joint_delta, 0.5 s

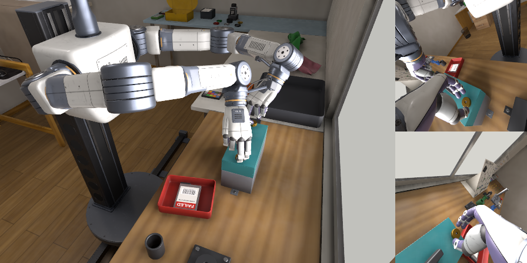R joints 108 12 -112 84 84 -101 135, 590 -88 152, 0 0 -100, 39 -92 0, 28, tips 15 24 124, 24 66 125, 7 69 125, -10 42 57, -22 41 51. L joints 89 24 -83 60 123 -92 -85, 590 96 152, 0 0 -100, 55 84 0, 28, tips 14 -25 124, 24 -69 126, 6 -66 125, -10 -42 56, -22 -41 51. Torso joints 570. Base. Camera 692 -637 659, -31 72 -62, 93 37 -3

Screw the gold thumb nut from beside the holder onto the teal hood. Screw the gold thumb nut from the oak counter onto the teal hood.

R661531478559625479468542t500480500i500524501m500520500r500498507l500498507 L591553522580557445589542t501520500i500480500m500477500r500502508l501502506 T499 B500500500
